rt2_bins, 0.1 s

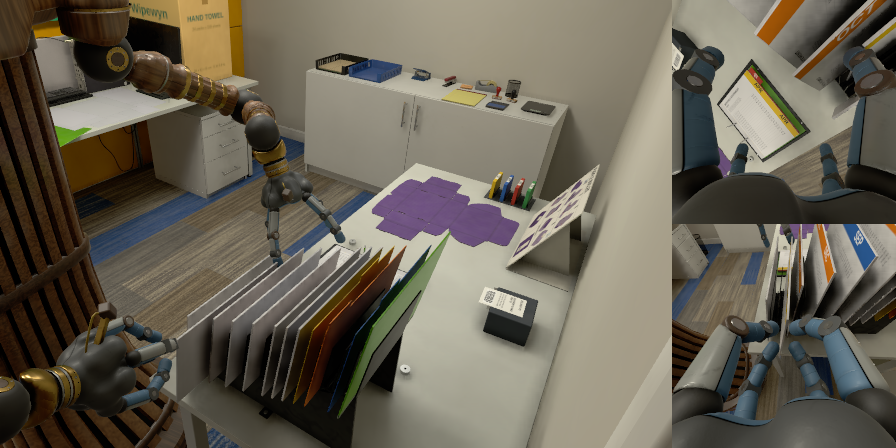R 518 -199 244, 9 88 -46, 61 -42 -67, 28, tips 0 -24 179, 24 0 178, 0 24 179, -24 0 178. L 606 249 236, 44 -9 -89, -20 -98 0, 195, tips 0 109 179, 110 0 179, 0 -110 179, -110 0 179. Base. Camera 988 -654 896, -27 81 -53, 93 35 6

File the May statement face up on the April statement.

0 130 136 126 129 134 125 219 128 128 128 128 128 128 128 128 128 128 128 128 128 128 128 128 128 128 0 128 128 128 128 128 128 128 128 128 128 128 128 128 128 128
